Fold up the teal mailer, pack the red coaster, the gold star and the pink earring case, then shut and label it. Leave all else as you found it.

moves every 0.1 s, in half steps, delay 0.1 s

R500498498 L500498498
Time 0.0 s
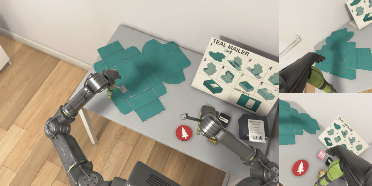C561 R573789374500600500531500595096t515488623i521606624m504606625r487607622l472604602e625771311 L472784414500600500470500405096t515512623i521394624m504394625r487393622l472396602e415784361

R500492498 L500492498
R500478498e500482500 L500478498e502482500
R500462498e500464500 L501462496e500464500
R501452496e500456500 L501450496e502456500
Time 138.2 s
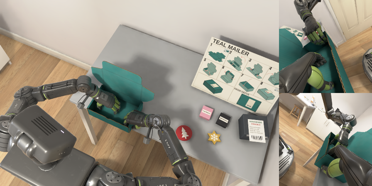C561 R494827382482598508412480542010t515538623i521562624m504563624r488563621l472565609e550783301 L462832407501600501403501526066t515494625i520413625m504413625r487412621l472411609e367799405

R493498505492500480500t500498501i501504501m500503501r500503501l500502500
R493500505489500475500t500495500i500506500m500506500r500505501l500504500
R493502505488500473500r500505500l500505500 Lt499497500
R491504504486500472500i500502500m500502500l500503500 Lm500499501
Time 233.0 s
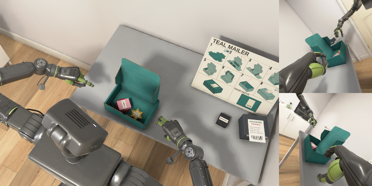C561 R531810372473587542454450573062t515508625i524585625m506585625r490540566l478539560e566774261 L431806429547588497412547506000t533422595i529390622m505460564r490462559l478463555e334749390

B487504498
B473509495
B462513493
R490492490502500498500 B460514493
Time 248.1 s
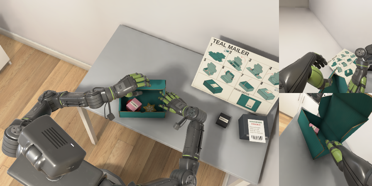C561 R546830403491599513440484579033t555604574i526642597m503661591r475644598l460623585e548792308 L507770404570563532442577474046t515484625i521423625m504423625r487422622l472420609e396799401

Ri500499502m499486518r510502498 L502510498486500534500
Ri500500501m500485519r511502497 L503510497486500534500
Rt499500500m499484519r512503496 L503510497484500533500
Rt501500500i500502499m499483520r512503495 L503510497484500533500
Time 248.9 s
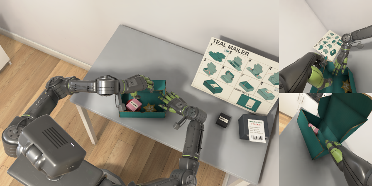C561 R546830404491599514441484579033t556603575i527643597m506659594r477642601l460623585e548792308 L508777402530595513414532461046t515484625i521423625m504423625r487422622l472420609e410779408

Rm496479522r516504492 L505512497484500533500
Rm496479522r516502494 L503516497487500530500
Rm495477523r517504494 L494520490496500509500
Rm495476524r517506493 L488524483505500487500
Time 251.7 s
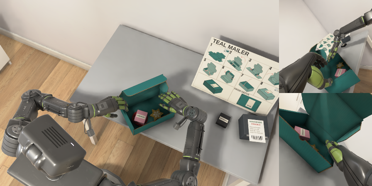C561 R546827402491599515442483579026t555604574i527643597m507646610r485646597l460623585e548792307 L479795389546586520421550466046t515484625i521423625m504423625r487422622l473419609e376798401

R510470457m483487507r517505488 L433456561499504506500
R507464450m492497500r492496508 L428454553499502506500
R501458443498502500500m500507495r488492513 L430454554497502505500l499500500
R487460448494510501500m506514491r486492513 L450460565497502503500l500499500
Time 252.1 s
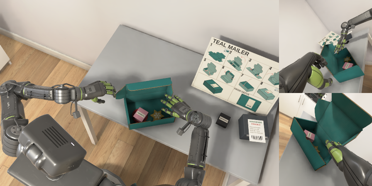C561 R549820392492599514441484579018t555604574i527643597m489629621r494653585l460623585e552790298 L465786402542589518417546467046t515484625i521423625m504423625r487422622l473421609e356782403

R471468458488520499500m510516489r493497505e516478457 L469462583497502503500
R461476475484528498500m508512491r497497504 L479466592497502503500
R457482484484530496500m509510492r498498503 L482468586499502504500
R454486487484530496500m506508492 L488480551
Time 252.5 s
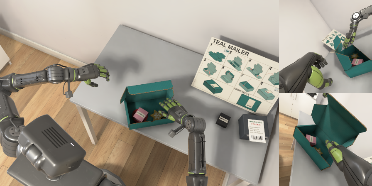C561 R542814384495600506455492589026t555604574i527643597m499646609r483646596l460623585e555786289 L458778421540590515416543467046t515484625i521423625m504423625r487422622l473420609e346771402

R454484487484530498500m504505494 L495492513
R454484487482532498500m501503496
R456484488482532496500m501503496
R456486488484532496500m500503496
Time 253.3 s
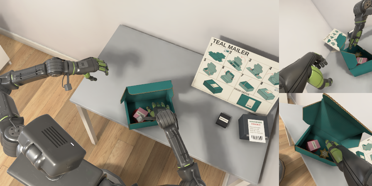C561 R523808379496598482502518598029t555604574i527643597m504651606r482645597l460623585e555783297 L457776425539591515415542468046t515484625i521423625m504423625r487422622l473420609e347770402

R458486486484530496500
R475490492492518498500
hold
hold
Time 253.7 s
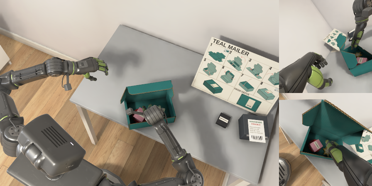C561 R516806377495597475519526595029t555604574i527643597m504651606r482645597l460623585e553783306 L456776425539591515415542468046t515484625i521423625m504423625r487422622l473420609e346770402

R500498498
R500498498500500500500
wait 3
L501498496
hold
hold
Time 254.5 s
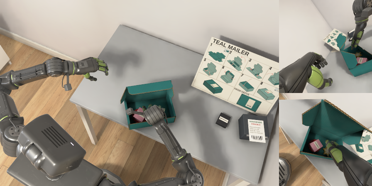C561 R516806377495597475519526595029t555604574i527643597m504651606r482645597l460623585e553783307 L457776425539591515415542468046t515484625i521423625m504423625r487422622l473420609e346770402

L500498498
R505500497500496500500 L503512478500494500500
R518500494500488498500 L508534440500484500500
R527500492501482496500 L519548418500476500500
R529502490501480496500 L530552421500472500500
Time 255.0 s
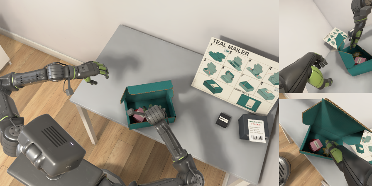C561 R517806376496597474515526595029t555604574i527643597m504651606r482645597l460623585e553782305 L457780419538591517417542463046t515484625i521423625m504423625r487422622l473420609e347772402

R531504491498480498500 L546556435500474500500e586564520
R530504493498480498500 L560556444502476500500e611572517
R528502492500480498500 L561552438502476500500e623574508
R528502492501480496500 L554546426500478500500
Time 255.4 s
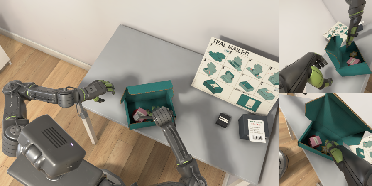C561 R524807375503596474500526597029t555604574i527643597m504651606r482645597l460623585e555781300 L467793405534591524426542447046t515484625i521423625m504423625r487422622l473420609e364786405

R529500490501480496500 L542540413500478500500
R527502490500480498500 L528534406502478500500
R525506491500482498500 L529534408502478500500
R520514494500486498500 L543540420500476500500e618544443
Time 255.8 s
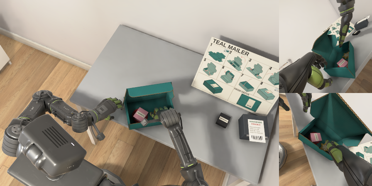C561 R531808373509596475486526596029t555604574i527643597m504651606r482645597l460623585e557780296 L476803387530591530436542436046t515484625i521423625m504423625r487422622l473420609e391801400

R511520496500490498500 L555546429500476500500e607544426
R503524497 L563546432500476500500e586564393
R498524498 L564546437500476502500e570560381
R496524499 L564548445500478500500e561534403
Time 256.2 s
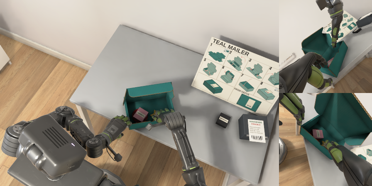C561 R535813372512596476479526594029t555604574i527643597m504651606r482645597l460623585e557781293 L488813370524591535449542425046t515484625i521423625m504423625r487422622l473420609e414813382

R496524499 L560550471502484500500
R496526499 L549550509500492500500
R499518496 L532536532
R499506487 L509516533
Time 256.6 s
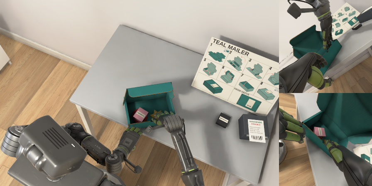C561 R535819372512596476479526594029t555604574i527643597m504651606r482645597l460623585e556783291 L501824364519591538459542419046t515484625i521423625m504423625r487422622l473420609e423817367

R494498480500504500500 L490502524500502498500
R482498481500512500500 L480498516500504498500
R471498483500518498500 L474498515
R465498484500522500500 L470498516500504500500
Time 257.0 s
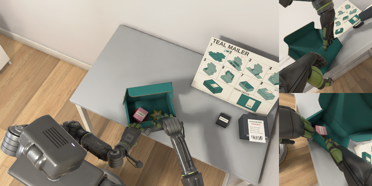C561 R533820369511596476483526595029t555604574i527643597m504651605r482645597l460623585e557783288 L501826370520591537458542420046t515484625i521423625m504423625r487422622l473420609e420818370

R460498487500526500500 L467498519500506500500
R456498486500528500500m501503496 L465498521500506500500e463496528
R454498487500528500500m501503495 L466498521500506500500r500499500
R451498489498530500500m501503495 L468498521500506500500
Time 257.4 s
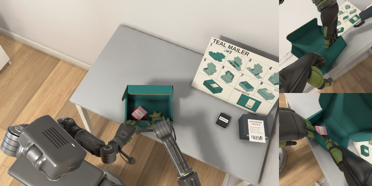C561 R525820366506596474502526597029t555604574i527643597m504651605r482645597l460623585e556785289 L495826374521591536455542421046t515484625i521423625m504423625r488423621l473420609e412818375

R451498491498530500500m500503495 L470498524500506500500
R452498495500528500500m500503494 L472498524500506500500r500498500
R453498498500526500500m500503494e485514538 L474498523500506500500
R457498498500526500500m500503494e487506540 L476498523500506500500
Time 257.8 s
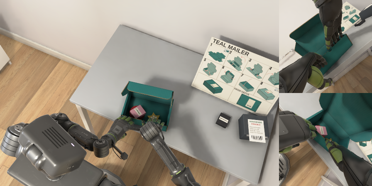C561 R515820364500596473523526594029t555604574i527643597m505652604r482645597l460623585e553789295 L488826379523591536451542424046t515484625i521423625m504423625r488423621l473420609e403817380

R461498501500524500500m500504493e489498540 L479498522500504500500
R465496502498520500500m500504492e493490539 L481498518500504500500
R475498500498514500500m500505491e497488530 L487498513
R488498499500506500500m500502497 Lr500501500
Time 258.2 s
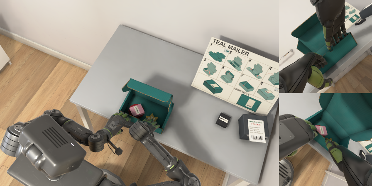C561 R506820364495596474540526588031t555604574i527644597m504656600r482645597l460623585e551789304 L484826384524591535448542425046t515484625i521423625m504423625r488421621l473420609e396816384

Rm500497504 Lm500499500
R498498500500500500500m500496507
Rm500496505
Ri500499501
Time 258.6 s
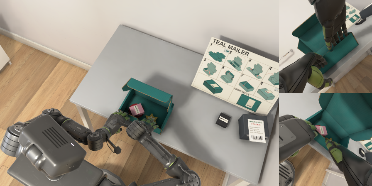C561 R505820364494596474543526587031t555604574i527644596m504655600r482645597l460623585e551789305 L484826384524591535448542426046t515484625i521423625m504423625r488422621l473420609e395816385

Lm500498500
hold
R496498499
R494498499
hold
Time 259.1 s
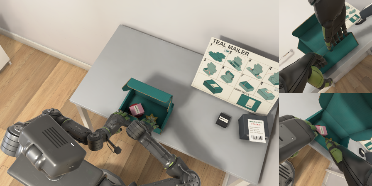C561 R505820365495596474543526587030t555604574i527643597m504653602r482645597l460623585e550789306 L484826384524591535448542426046t515484625i521423625m504423625r488422621l473420609e395816385

hold
hold
R505484503504492499500i501500501e512478494 L473488500500506498500
R515470506509484498500e524458485 L450478505503514497500
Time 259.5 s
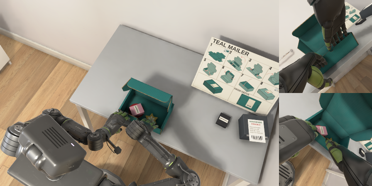C561 R504820365495596474542526587030t555604574i526643597m504653602r482645597l460623585e550789306 L483826384524591534448542426046t515484625i521423625m504422625r488422621l473420609e395816385

R519464498512478494500e527460471 L443480518503522495500m500501500
R516468493515472495500 L448484531503530495500m500501500
R513478495521474497500 L450486538503532495500e378432538
R511494496526480496500i500500499e510504441 L451488536504532493500e377420527
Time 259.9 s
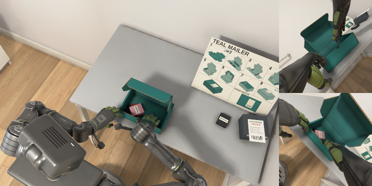C561 R509813365502599484526515595030t555604574i527643597m504653602r482645597l460623585e556781300 L472822389533589532436546438046t515484625i521423625m504422625r488422621l473420609e376809392

R508508502530484497500 L450488538504532493500
R503516507531486497500 L450488538504532493500
R502522509531488497500i499499500 L452486538504532493500
R504524511533490499500i499499500 L454488539504534493500
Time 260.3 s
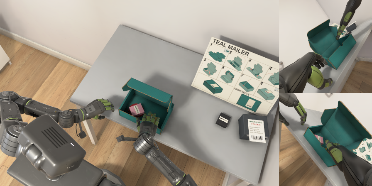C561 R510815367506600507514492599029t555604574i527641600m504653602r482645597l460623585e557782286 L462819398545586525426551456046t515484625i521423625m504423625r488422621l473420609e350791395

R502524509533490499500i500503496 L459486544504534493500
R499524504533490497500 L468486552504532493500
R499524504533490497500 L486488569502528492500
R501524504533490499500 L507488584502524490500
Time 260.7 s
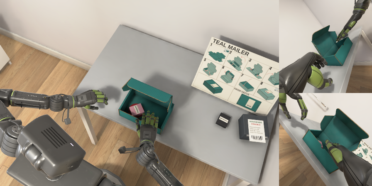C561 R511821370506595532506468595028t555604574i526640601m504653602r482645597l460623585e556784273 L454817408554583515420556477046t515484625i521423625m504423625r488422621l473420609e336775392

R503524507533490499500 L525486590502522490500
R502526509533490497500i500499500 L533488590502520490500
R504532509529490498500i500503496 L532488592502518490500e560488544
R503536507521492499500 L528490582502516492500e556498535
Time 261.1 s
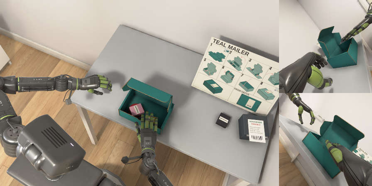C561 R511826372504584554498446584028t555604574i526639602m504653602r482645597l460623585e552788263 L460814428562578507422562491046t515484625i521423625m504423625r488422621l473420609e343767400

R501524504513496499500 L517492549
hold
Ri500499500 L498498500
Ri501503496
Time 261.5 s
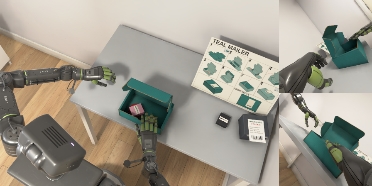C561 R511831374502580560495440580029t555604574i526641600m504653602r482645597l460623585e548793259 L463813437564577504423564495046t515484625i521423625m504423625r488422621l473420609e351767405

L498498498500500500500
L500498498
R500498498
R502498498
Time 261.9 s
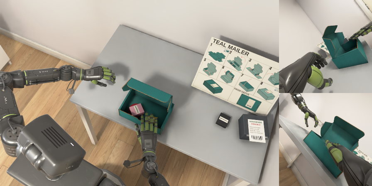C561 R511831374503580560495440580029t555604574i527641600m504653602r482645597l460623585e548793259 L463813437564577504423564495046t515484625i521423625m504423625r488422621l473420609e351767405

Ri500499500
Ri500503496
Ri500503496
hold
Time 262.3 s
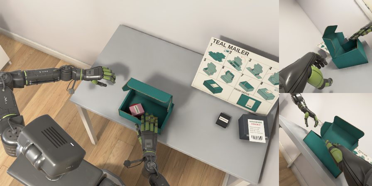C561 R512831374503580560495440580028t555604574i526640602m504653602r482645597l460623585e548792259 L463813437564577504423564495046t515484625i521423625m504423625r488422621l473420609e351767405

Lt505498500i500496500m500499500
R498498498 Lt528485498i501481499m500487503r499495501
Lt549462486i503459491m500461500r498480501l497492499
Lt548442469i505444475m500440488r497457494l493479493
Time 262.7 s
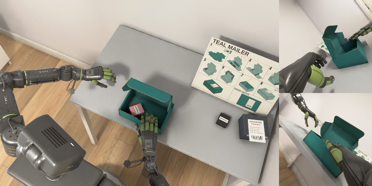C561 R512831374503580560495440580028t555604574i526640601m504653602r482645597l460623585e548792259 L463813437564577504423564495049t532477625i521411625m504415627r487419622l473420609e351767405

Lt522433456i505455474m500442476r496445480l490467484
Lt494446462i503478484m500464478r497456477l491468480
Lt485469478i501491491m500485487l495481486
Lt489489493i500498498m500497497l498493494
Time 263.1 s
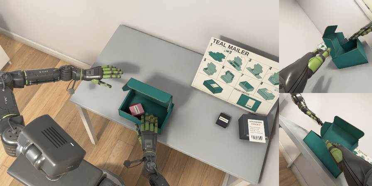C561 R512831374503580560495440580028t555604574i526640601m504653602r482645597l460623585e548792259 L463813437564577504423564495033t566403578i527360601m504350606r483361603l462384592e351767405

Lt494502505i501506506m500525517r500508507l500501501
Lt493512514i502515513m501580517r503555522l502520512
Lt485518517i502526519m501606478r506597497l511564509
Lt478518513i502521514m501580442r507591455l516579476
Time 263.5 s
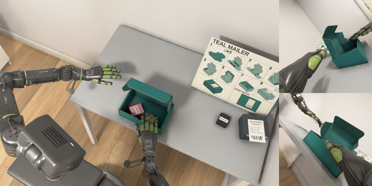C561 R512831374503580560495440580028t555604574i526640601m504653602r482645597l460623585e548793259 L463813437564577504423564495004t554405585i528369608m505403626r485391619l463393598e351767405

Lt481512507r501550441l512557453
Lt490507502i500508504r500510460
Lt496502499i499505503m500499493r501500489l503500484
Lt500502501m500500497r501499494l501499495
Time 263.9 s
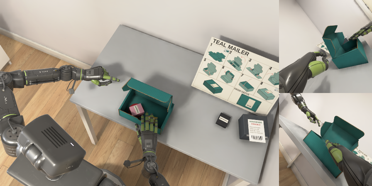C561 R512831374503580560495440580028t555604574i526640601m504653602r482645597l460623585e548793259 L463813437564577504423564495000t533420595i529387620m505460566r489463562l478463558e351767405

R500504498 Lt500502501i500502501r501500498
R500516498 Lt500502500r500499497
R498524500 L511500486r500500499
R496524499 L531502462
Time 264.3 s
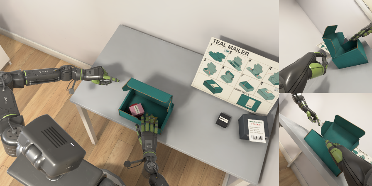C561 R512833374503580560495440580029t555604574i526641600m504653602r482645597l460623585e548793259 L463813437564577504423564495000t533422595i529390622m505460564r490462559l478463555e351767405

R498522498i501502497 L545504445
R501526496i502500499 L548506443500496500500
R501526496i502499501 L553502449500490498500
Ri502496504r500501499 L558498454500484498500
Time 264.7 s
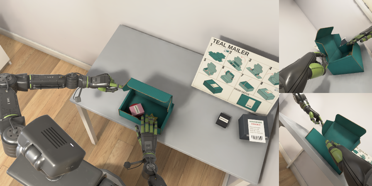C561 R512836374503578562495438578032t555604574i525647593m504653602r482645597l460624584e545797258 L473814426564577505424564493000t533422594i529391622m505460564r490462559l478463555e354771406

Ri502496504r500501499l500499501 L564492470500480500500
Ri503495504 L570486489500474500500
Ri503495505l500498502 L566484509500474500500i500498499
Rr501499501l500497503 L556486525500478500500
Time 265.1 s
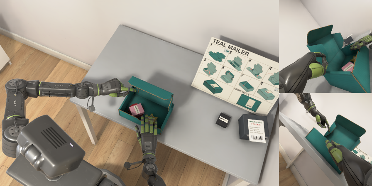C561 R512836374503578562495438578031t555604574i526646593m504653602r482648594l460625582e544797258 L487813421562577516426564480000t533422594i529392622m505460564r490462559l478463555e363782406

R498514498i503495505 L539490525502486500500
Ri503495504l500498503 L518496512502494500500
Ri502496504r500497503 L503498505i500497499
Ri502496504r500496504l500498503
